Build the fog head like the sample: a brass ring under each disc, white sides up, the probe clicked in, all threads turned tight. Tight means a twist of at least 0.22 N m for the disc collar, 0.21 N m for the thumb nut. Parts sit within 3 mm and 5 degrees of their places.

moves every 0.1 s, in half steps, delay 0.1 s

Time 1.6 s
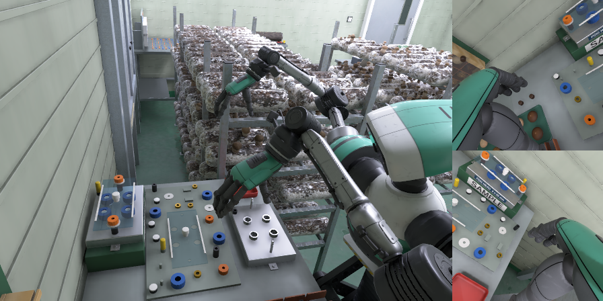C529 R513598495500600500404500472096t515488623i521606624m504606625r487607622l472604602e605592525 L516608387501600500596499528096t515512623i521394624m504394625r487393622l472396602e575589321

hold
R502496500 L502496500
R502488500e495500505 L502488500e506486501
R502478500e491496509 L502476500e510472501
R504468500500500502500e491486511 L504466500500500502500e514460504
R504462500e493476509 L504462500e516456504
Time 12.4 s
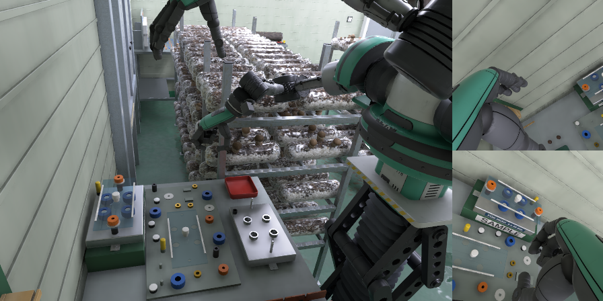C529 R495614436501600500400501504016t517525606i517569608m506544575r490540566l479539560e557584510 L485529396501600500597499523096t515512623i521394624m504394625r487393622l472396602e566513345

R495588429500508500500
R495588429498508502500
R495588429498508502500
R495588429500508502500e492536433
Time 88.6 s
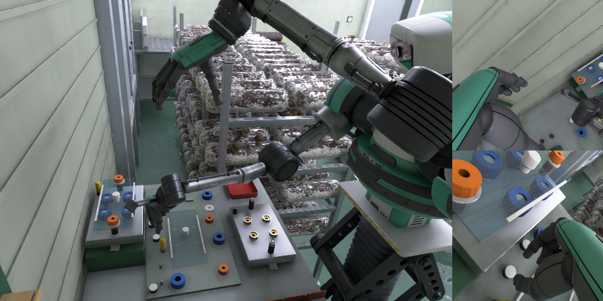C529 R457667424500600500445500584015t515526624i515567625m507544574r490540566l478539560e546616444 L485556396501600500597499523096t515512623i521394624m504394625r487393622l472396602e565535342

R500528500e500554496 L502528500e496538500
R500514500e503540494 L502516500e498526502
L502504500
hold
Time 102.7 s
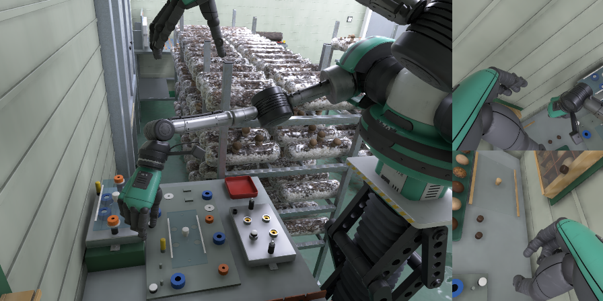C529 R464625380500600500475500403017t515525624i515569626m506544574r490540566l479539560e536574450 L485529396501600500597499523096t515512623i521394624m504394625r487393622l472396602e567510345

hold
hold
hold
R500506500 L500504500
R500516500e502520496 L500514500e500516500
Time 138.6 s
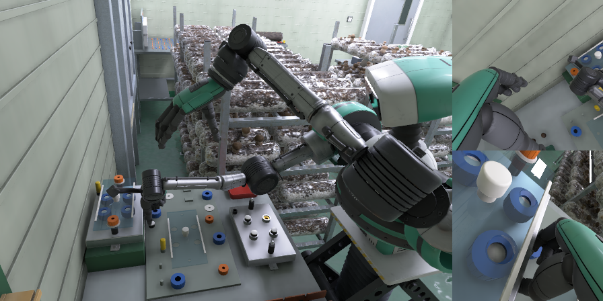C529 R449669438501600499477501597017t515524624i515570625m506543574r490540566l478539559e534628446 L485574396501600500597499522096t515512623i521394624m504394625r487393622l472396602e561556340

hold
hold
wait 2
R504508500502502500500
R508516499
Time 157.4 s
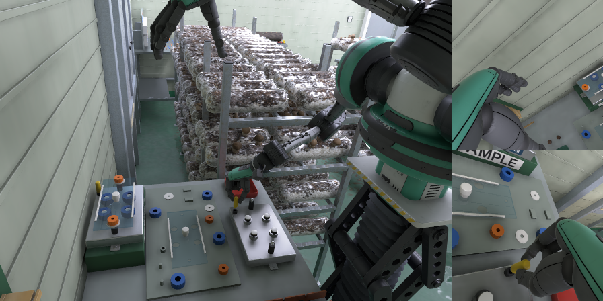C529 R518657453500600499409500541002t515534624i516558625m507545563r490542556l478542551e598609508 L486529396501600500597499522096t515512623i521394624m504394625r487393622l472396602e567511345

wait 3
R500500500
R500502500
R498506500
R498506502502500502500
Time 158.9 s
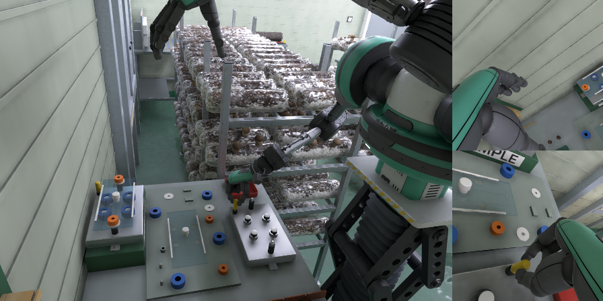C529 R518660454499600500409499541002t515534624i516558625m507545563r490542556l478542551e598609507 L485529396501600500597499522096t515512623i521394624m504394625r487393622l472396602e567511345

R502504500
R500506500
R500508500
R500508500
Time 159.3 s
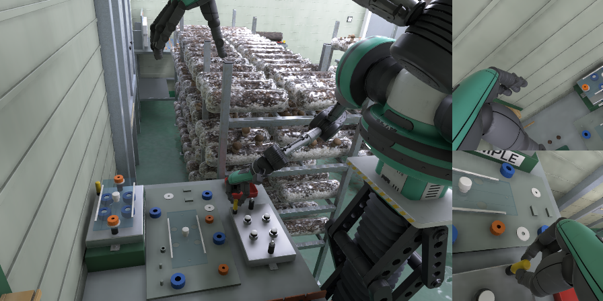C529 R518661453499600500409499541002t515534624i516558625m507545563r490542556l478542551e598609507 L486529396501600500597499522096t515512623i521394624m504394625r487393622l472396602e567511345

R502508500
R502510500
R500512500
R500498500
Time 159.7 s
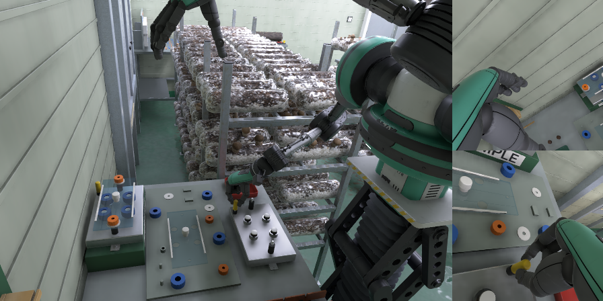C529 R518661453499600500409499541002t515534624i516558625m507545563r490542556l478542551e598609507 L486529396501600500597499522096t515512623i521394624m504394625r487393622l472396602e567511345

hold
hold
hold
Rt503519493r500501500
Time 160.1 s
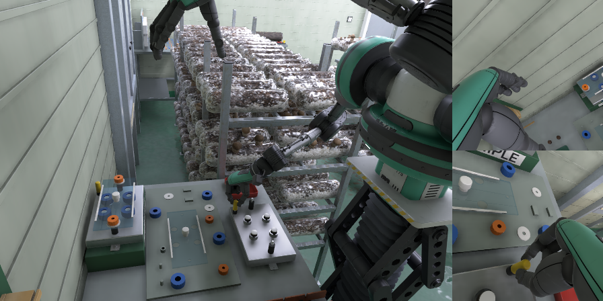C529 R518661453500600500409500541002t515534624i516558625m507545563r490542556l478542551e598609507 L485529396501600500597499522096t515512623i521394624m504394625r487393622l472396602e567511345

hold
Rt504526488i505474488m500500501l500499501
R500500500t505533484i506468483
R502502502i507468483
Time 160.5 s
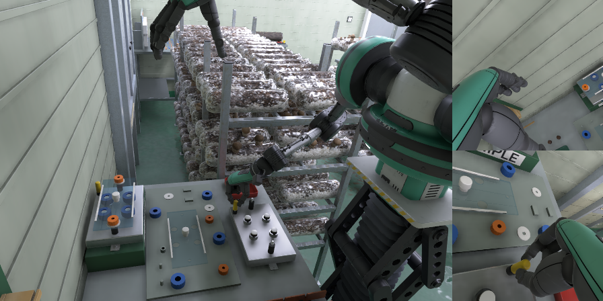C529 R518661453500600500409499541001t515535624i516558625m507545563r490543556l478541551e598609507 L485529396501600500597499522096t515512623i521394624m504394625r487393622l472396602e567511345

R502506502t505533484i507467482l501500500
R502510502m500500499
R502514502
R502518502
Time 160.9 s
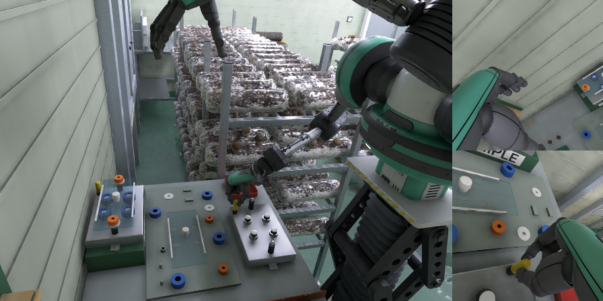C529 R518661454499600500409499541001t516536624i516558625m507545563r490543556l478541551e599609507 L486529396501600500597499522096t515512623i521394624m504394625r487393622l472396602e567511345

R502522502
R502524502
R502524502
R502526502
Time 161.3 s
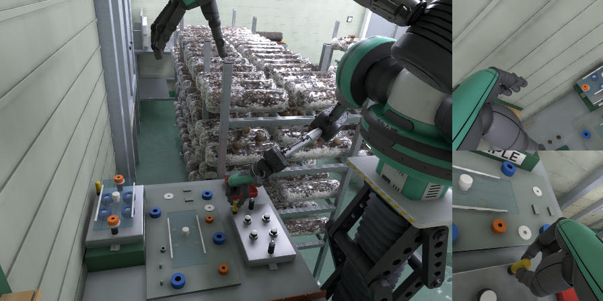C529 R518663454498600500409498541001t516535624i516558625m507545562r490543556l478541551e599609507 L486529396501600500597499522096t515512623i521394624m504394625r487393622l472396602e567511345

R498500502500500500500
R500500502500500498500
hold
hold
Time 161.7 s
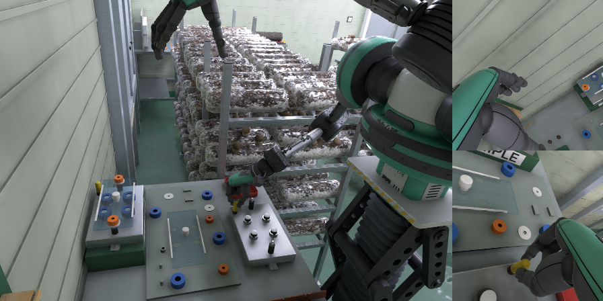C529 R518662454499600500409499541001t516535624i516558625m507545562r490543556l478541551e599609507 L485529396501600500597499522096t515512623i521394624m504394625r487393622l472396602e567511345

hold
hold
R502500502
R501496504
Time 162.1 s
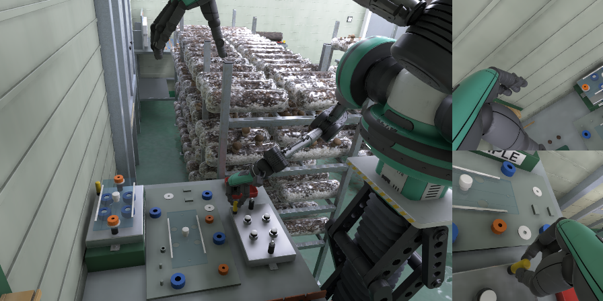C529 R518662454499600500409499541001t516535624i516558625m507545562r490543556l478541551e599609507 L486529396501600500597499522096t515512623i521394624m504394625r487393622l472396602e567511345

hold
hold
hold
Rt502526489i505474488
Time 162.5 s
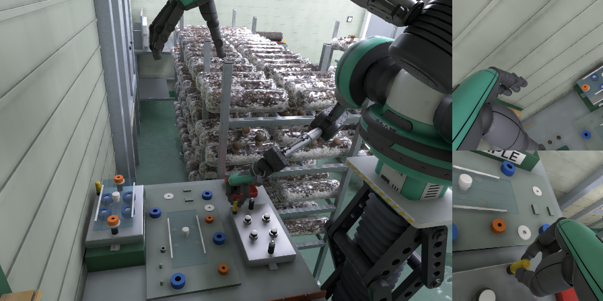C529 R518662454499600500409499541001t516535624i516558625m507545562r490543556l478541551e599609507 L485529396501600500597499522096t515512623i521394624m504394625r487393622l472396602e567511345

R500496502t501509497i502491497
Rt500499500i500501500
Rt500499500
Rt500499500i499501500
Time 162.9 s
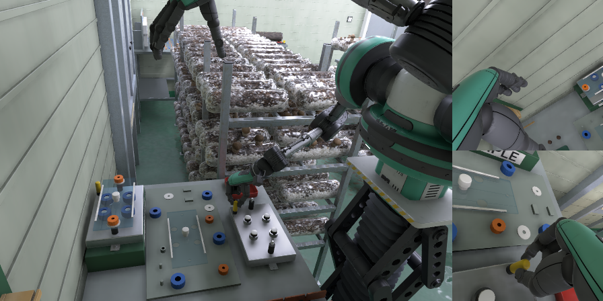C529 R518662454499600500409499541005t516533624i516560626m507545562r490543556l478541551e599609507 L485529396501600500597499522096t515512623i521394624m504394625r487393622l472396602e567511345

Rt500499500i500502500
Rt499496500i499504500m500500502r500499501l500499501
Rt499496500i499504500r500500503l500499504
Rt499497500m500499507r500498506l500499503
Ri500501500m500499504r500499503l501499506
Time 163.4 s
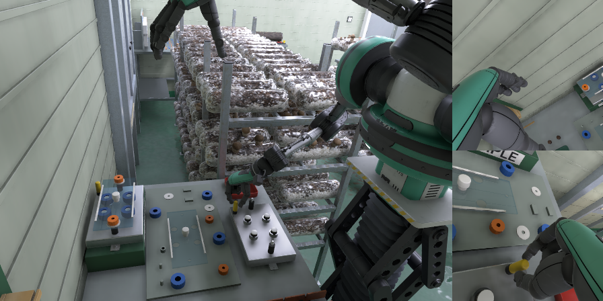C529 R518662454499600500409499541011t516529624i515564626m507545564r490542558l478540553e599609507 L485529396501600500597499522096t515512623i521394624m504394625r487393622l472396602e567511345

Rm500499507r500497504l501499504
Rm500500505r500498504l501499504
R500496498m499500505l500500502
R500488498r500500502
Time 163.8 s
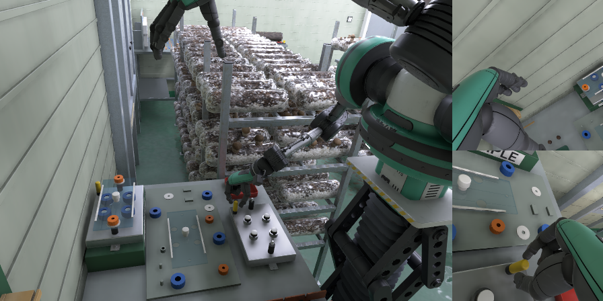C529 R518661454499600500409499541011t515528624i515565626m507544573r490539564l479539559e599609507 L485529396501600500597499522096t515512623i521394624m504394625r487393622l472396602e567511345

R499478494500500498500r500501501
R492468483m500500501r500501501
R486466470
R484474468
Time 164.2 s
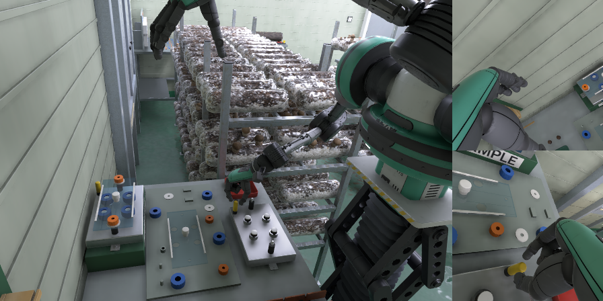C529 R517657452500600500409500541011t515528624i515565626m506543574r490540566l478539559e596611505 L485529396501600500597499522096t515512623i521394624m504394625r487393622l472396602e567511345

R487486474
R494494485
hold
hold
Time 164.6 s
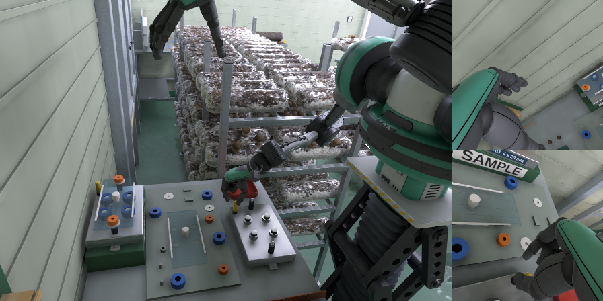C529 R515654447500600500409500541011t515528624i515565626m506543574r490540566l478539559e594612502 L485529396501600500597499522096t515512623i521394624m504394625r487393622l472396602e567511345

hold
hold
hold
R500502500
hold
